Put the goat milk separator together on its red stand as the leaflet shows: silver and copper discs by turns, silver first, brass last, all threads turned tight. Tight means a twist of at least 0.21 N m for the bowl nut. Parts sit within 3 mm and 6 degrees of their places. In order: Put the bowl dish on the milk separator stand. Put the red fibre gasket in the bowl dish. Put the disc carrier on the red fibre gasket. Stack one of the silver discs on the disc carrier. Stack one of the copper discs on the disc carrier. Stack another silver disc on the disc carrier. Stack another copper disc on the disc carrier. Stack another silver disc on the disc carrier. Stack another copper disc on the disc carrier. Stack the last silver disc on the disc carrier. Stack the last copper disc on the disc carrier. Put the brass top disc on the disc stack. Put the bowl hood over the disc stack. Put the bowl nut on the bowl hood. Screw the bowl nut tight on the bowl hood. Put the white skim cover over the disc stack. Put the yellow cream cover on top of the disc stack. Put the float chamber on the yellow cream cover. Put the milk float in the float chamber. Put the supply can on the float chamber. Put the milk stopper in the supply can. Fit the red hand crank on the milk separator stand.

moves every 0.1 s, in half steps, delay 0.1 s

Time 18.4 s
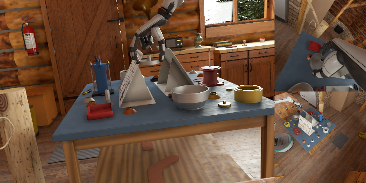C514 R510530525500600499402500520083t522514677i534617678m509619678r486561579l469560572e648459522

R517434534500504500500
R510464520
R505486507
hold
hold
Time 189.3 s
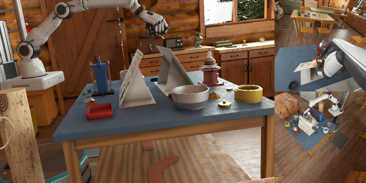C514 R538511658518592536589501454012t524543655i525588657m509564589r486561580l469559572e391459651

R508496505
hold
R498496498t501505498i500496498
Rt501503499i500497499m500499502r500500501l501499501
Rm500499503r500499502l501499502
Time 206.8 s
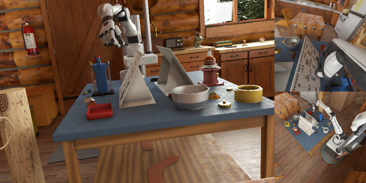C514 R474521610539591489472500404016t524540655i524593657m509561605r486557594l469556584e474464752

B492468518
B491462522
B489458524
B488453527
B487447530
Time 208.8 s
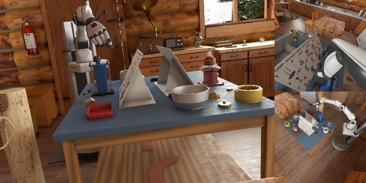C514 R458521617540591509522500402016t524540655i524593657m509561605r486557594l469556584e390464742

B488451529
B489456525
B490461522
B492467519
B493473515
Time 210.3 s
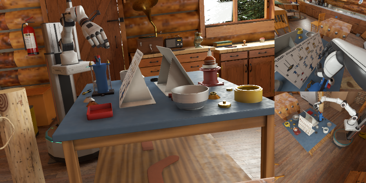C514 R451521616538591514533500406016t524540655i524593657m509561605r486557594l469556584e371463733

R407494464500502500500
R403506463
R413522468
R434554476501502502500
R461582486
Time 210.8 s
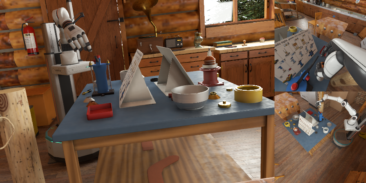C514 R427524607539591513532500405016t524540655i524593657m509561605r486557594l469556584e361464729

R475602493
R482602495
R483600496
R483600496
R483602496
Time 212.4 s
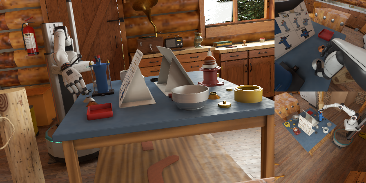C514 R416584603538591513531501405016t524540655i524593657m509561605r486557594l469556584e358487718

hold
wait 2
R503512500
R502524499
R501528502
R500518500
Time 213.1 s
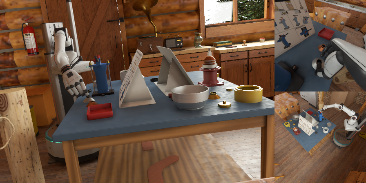C514 R416588602538591513531501405016t524540655i524593657m509561605r486557594l469556584e358489718

R498510501
R500502503
hold
Rt501504500i501497500
Rt501506500i501495500
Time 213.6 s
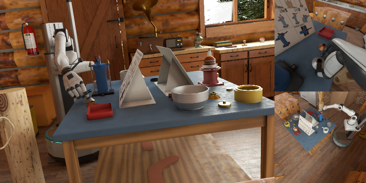C514 R416590602538591513531501405015t524541655i524593657m509561605r486557594l469556584e358491717

Ri501495500
Ri500495500
Rt500498499i500499499
Rt500500498i500497498m500500498r500500499l501500499
Rt501503497i501495497m500499495r500500496l501501496
Rt501505498i501495498r500500496
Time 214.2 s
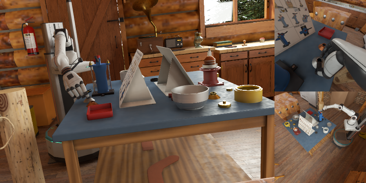C514 R416590602538591513531501405010t524543655i525588656m509561604r486557593l470556584e358491717

Rt500504499m500500495r500500496l501501496
Rt500503499i500497499m500500495r500500496l500501497
Rm500500496r500501496l500501497
Rm500501497r500501497l500500497
Rm500502498r499502498
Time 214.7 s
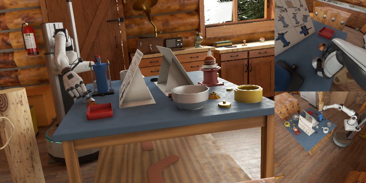C514 R416590602538591513531501405010t525543655i525588656m509561596r486558586l470558577e358491717

R498496501
R498482501
R500462503
R501432504l501500500
R504412507
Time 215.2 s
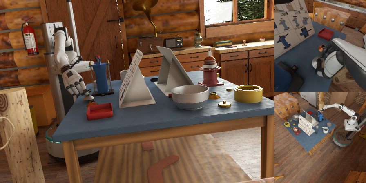C514 R416583602539591513530500405011t525543655i525588656m509563594r486559584l469557576e358486718

R508396509
R509392511t500504499i501496499r500500499
R509392511m500500498r500501498l500501499
R509390513t500505498i501495498m500501497r500501497l500501498
R509390513501496502500t501506498m500501496r500501497l500501498
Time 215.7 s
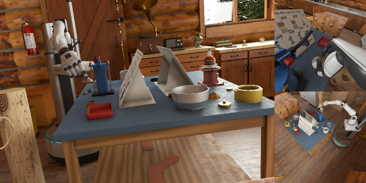C514 R418554604539591512530500405011t524543655i525588657m509563592r486560583l469558575e358471725

R511392512i501494497r500501497l500501498
R512392514
R515392517t500507497i501493497m500500499
R524398524502496499500
R535410533502494499500
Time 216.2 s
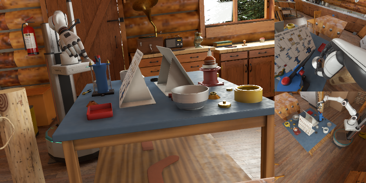C514 R422525608538591513532500405012t524543655i525588657m509564589r486561580l469559573e358462730

R553444552500492500500
R572472567500492500500
R580492576501490502500
R576496574501490502500t501506498i501494498r500501499l501500499
R579496574500490500500
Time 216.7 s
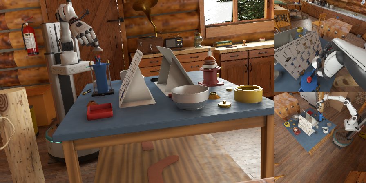C514 R441518625537592516539501408011t524543655i525588657m509564589r486561580l469559572e364451740

R579496574500490500500t501505498i501495498l501500500
R579498574502490499500i501496498
R575498573502492499500t500504499m500500502r500499502l501499502
R578496573500490500500
R578496573500490500500m500499503r500499502l501499502
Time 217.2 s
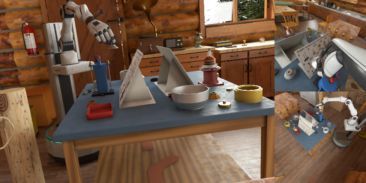C514 R463518644535592519547501412012t524543655i525587657m509564591r486560581l469558574e370446749

R578498573500490500500
R576498574502492499500l500500501
R576498574502492499500m500500501r499500501l500500501
R576496571499490498500
R579496574499490498500m500500501
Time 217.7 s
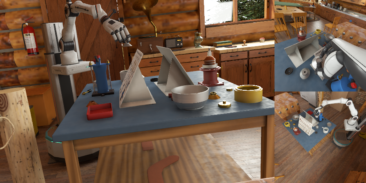C514 R485518664533592522555500416011t524543655i525587657m509563593r485560583l469558575e378444756

R578496573502492499500l501500501
R576496571502492499500m500500501
R575498570499490498500l501500500
R576498574499490498500m500500499r500500499
R576498574502492499500m500500499
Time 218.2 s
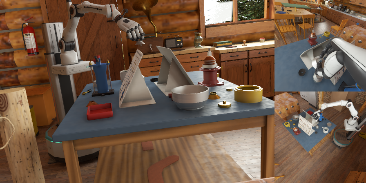C514 R507518684531592525562500421011t524543655i525587657m509563594r485560583l469558576e386446761

R576496571502492499500m500500501r500499500
R575496570499492498500m500500501
R576496571500492497500
R575496573500490497500
R576498571499490498500
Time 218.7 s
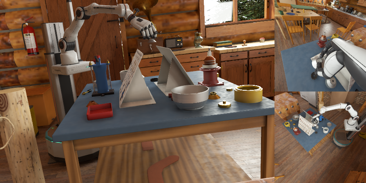C514 R526517702529592527567501426011t524543655i525587657m509563594r486559583l469558575e395451764

R575496570502492499500m500500499r500501500
R564498561502494499500t501504498
R547496547500494497500t501505498
R522496526i501495498m500500499r500500498l500500499
R507496508i500496498m500501498l500501498
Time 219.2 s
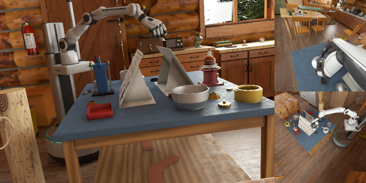C514 R544517718527592529572500431011t525543655i525587657m509563593r486560583l469558575e407463767

Ri500495498m500501498r500501498
R496496498t500504499i500497499m500500499l501500500
Rm500499501r500500501l501499501
Rm500499502r500499502l501499502
R494498500m500500502
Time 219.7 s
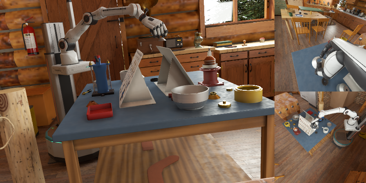C514 R544517718528591529572500431011t524543655i525588657m509563592r486560582l469558574e407463767

hold
R496496498
hold
hold
hold
B500501499
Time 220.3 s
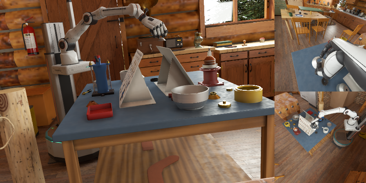C514 R544517718528591529572500431011t524543655i525588657m509563594r486560583l469558576e407463767

B501505497
B503511494
B504517491
B506523487
B507529484
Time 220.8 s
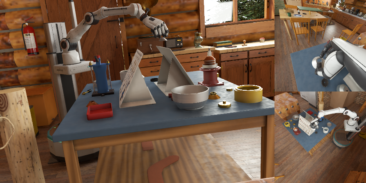C514 R547517716529591529571500429011t524543655i525588657m509563594r486560584l469558576e410463768

B508534481
B510538478
B512543475
B513548472
B513551471
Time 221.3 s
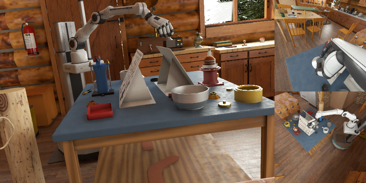C514 R557517708531591526565500424011t524543655i525588657m509563594r486560584l469558576e424463771

B515556468
B516560466
B517562465
B517564463
Ri501496498m500500501r500500501l501500501 B518567461
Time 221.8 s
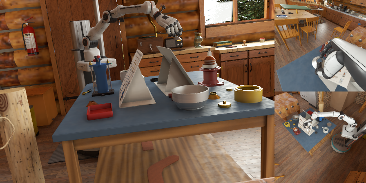C514 R573517693534591521553500415011t524543655i525588657m509563594r486560584l469558576e452463775

B519567461
B520569460
B519571459
B519571459
B519570460
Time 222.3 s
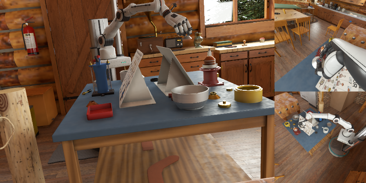C514 R588517675537591516540500408011t524543655i525588657m509563595r486560585l470558576e481463773

B519570460
B519569460
B519567461
B517563464
B516561465
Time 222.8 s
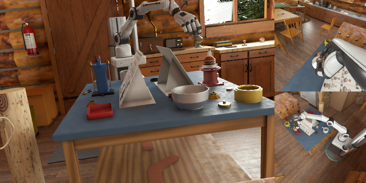C514 R599517654539591510525500403011t524543655i525588657m509563595r486560585l470558576e508463768

B516558467
B515555468
Rr500500499 B513550471
B512547473
B511542475
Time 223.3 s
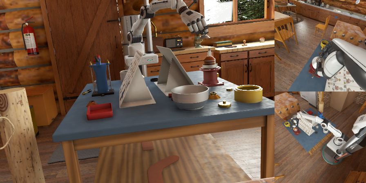C514 R605517639540591506515500401011t524543655i525588657m509563595r486560584l470558576e525463762

B510538478
Rr499500500 B509533481
B507528484
B505522488
B504516491
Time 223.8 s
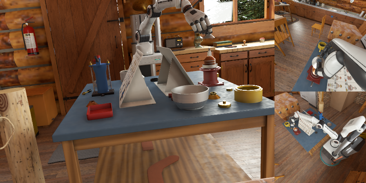C514 R608517627540591503507500400011t524543655i525588657m509563595r485560584l470558577e540463756

B503511493
hold
hold
hold
hold
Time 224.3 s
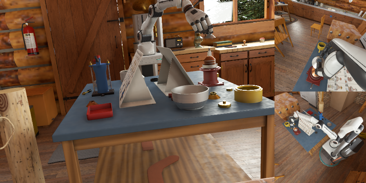C514 R608517626540591502506500400011t524543655i525588657m509563595r485560584l470558577e542463755

hold
R496520504
R492542503
R492548503
R494536503
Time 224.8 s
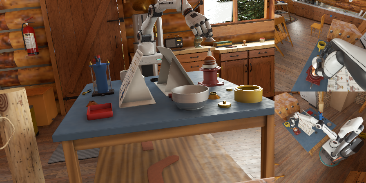C514 R607525626540591503506500400011t524543655i525588657m509563595r485560584l470558577e541462755

R494522503t501505498m500500499r500500499l500500499
R496510504t500504498m500500498
R498502504m500500499
R498500502m500500501l501500500
Rr500500501
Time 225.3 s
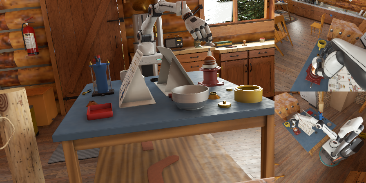C514 R607529626541591503506500400011t524543655i525588657m509563593r486559583l469558576e541462755

R498498502l501500501
hold
hold
R496522502500502498500
R496546502
R498556502t501504498
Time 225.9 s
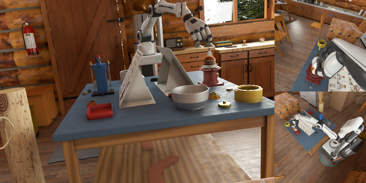C514 R607534626541591502505500400011t524543655i525588657m509563595r486559585l469557577e541463755

R498548502
R498540502r500500499
R496534502
R498530502
R498526502
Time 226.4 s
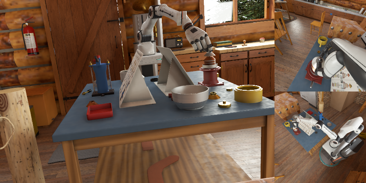C514 R607546626541591502505500400011t525543655i525588657m509563595r486559584l469557577e541466753

R498516502
hold
R498496502
hold
Rt500503499i500497499
Rt500501500i500499500
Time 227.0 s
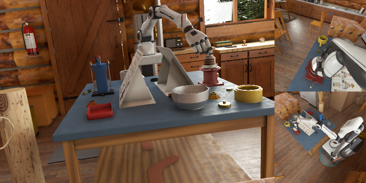C514 R607548626541591502505500400011t525543655i525588657m509563595r486559584l469557577e542466753

Rt500499500i500501500
Rt500498500i500502500
Rt500497500i500503500
Rt500499500i500504500m500499505r500498504l500499502
Rm500499507r500498507
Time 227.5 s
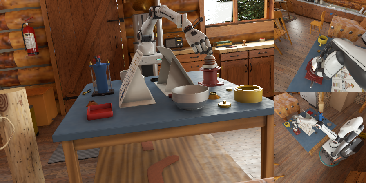C514 R607548626541591502505500400015t524540655i525591657m509563596r486559585l469557577e542466753

Rm500499508r500499507l500499502
Rr500500503l501500502
Rm500500503r500500503l501500502
Rl501500502
Rl500500502
Rm500500501l500500503
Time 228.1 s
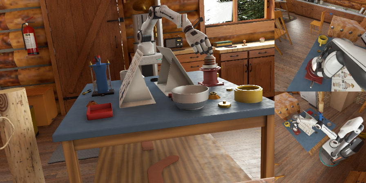C514 R607548626541591502505500400015t525541655i525592657m509562605r486557594l469556582e542466753

R498494502
R498480502
R498462504l501499501
R498438504
R498426504t499499499i499501499
R498420502
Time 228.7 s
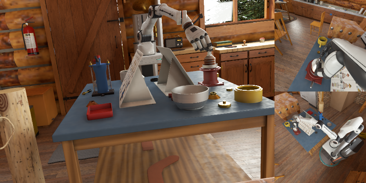C514 R607541626541591502505500400015t525541655i525593657m509562605r486557594l470555584e541464754

R498420502t500499500
R498434502500500500500
R498450502
R500474502
hold
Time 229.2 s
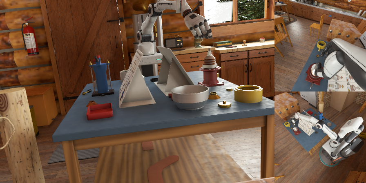C514 R607522626541591502504500400017t524540655i524594656m509562605r486557594l470555584e541461756

R498498504
hold
hold
B499497501
B498492504
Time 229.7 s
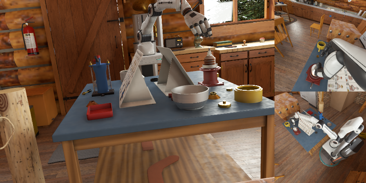C514 R607521626541591502505500400017t524540655i524594656m509562605r486557594l470555584e541461756

B497486508
R496496502 B496480511
B494475514
B493470517
B492464521
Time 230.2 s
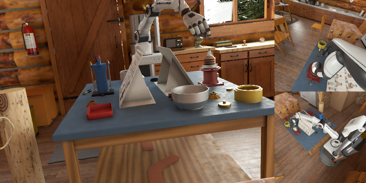C514 R605521631541591503508500400017t524540655i524594656m509562605r486557594l470555584e535461759

B491459523
B490454526
B489451528
B488446530
B488443532
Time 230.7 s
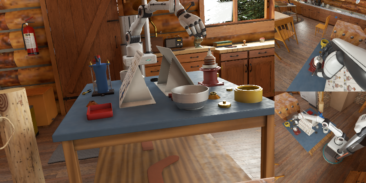C514 R601521644541591507517500402017t524540655i524594656m509562605r486557594l470555584e519461765

B487440534
B487437535
B486433537
B486432538
B485429540
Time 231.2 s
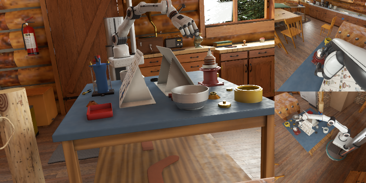C514 R592521663539591512530500405017t524540655i524594656m509562605r486557594l470555584e495461772

B485429540
B486430540
B486428541
B485429539
B485430539
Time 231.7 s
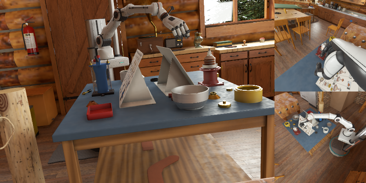C514 R577521684537591519545500411017t524540655i524594656m509562605r486557594l470555584e461461776

B486430540
R496496500 B487434537
B486436536
B486437536
B487440534
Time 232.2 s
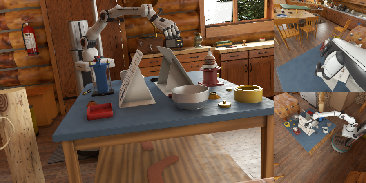C514 R562522701534591524558500419017t524540655i524594656m509562605r486557594l470555584e434461775

B488444532
B489449529
B490453526
B491457524
B492462521
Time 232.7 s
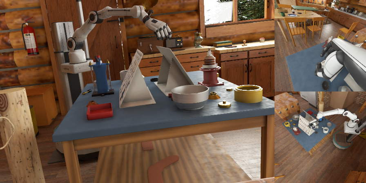C514 R550521712531591527566500425017t524540655i524594656m509562605r486557594l470555584e417461772

B492466519
B493472516
B495478513
B497484509
B498489506
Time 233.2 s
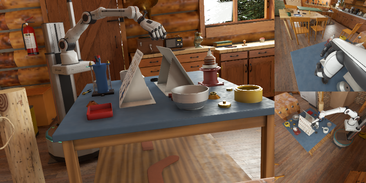C514 R541521718529591529571500430017t524540655i524594656m509562605r486557594l470555584e404461768

B498495503
B500493504
B501483509
B503468517
B504455524
